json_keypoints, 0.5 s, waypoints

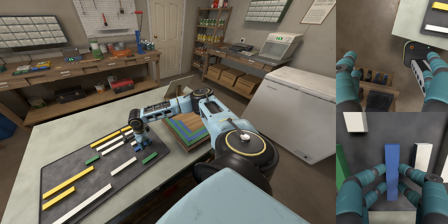R 465 -230 27, 0 0 -100, 99 -15 0, 16, tips 19 -16 130, 19 17 130, -19 17 131, -19 -16 131. L 393 412 303, 0 0 -100, 0 -100 0, 112, tips 19 66 131, 19 -66 131, -19 -66 131, -19 66 131. Base. Head -47 42. Camera 110 -61 615, 50 -55 -67, -73 -68 0
{"right": {"points": [465.3, -229.7, 146.7, 447.0, -227.4, 26.7, 483.0, -232.9, 26.7], "thumb": [18.6, -15.7, 130.2], "index": [18.6, 16.9, 130.2], "middle": [-18.6, 16.6, 130.7], "ring": [-18.6, -15.9, 130.6]}, "left": {"points": [393.5, 411.7, 423.0, 393.3, 345.7, 303.1, 393.3, 477.4, 303.0], "thumb": [18.6, 66.1, 131.0], "index": [18.6, -66.1, 131.0], "middle": [-18.6, -66.1, 131.0], "ring": [-18.6, 66.1, 131.0]}, "base": [0.0, 0.0, 0.000], "head": [-0.825, 0.733]}

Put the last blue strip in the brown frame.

{"right": {"points": [449.8, -262.8, 200.1, 439.0, -261.5, 80.1, 460.4, -265.0, 80.1], "thumb": [18.6, -4.8, 126.0], "index": [18.6, -0.7, 123.0], "middle": [-18.6, -2.6, 123.1], "ring": [-18.6, 2.2, 123.1]}, "left": {"points": [393.3, 411.6, 423.1, 393.1, 345.7, 303.2, 393.0, 477.4, 303.1]}, "base": [0.0, 0.2, 0.000]}
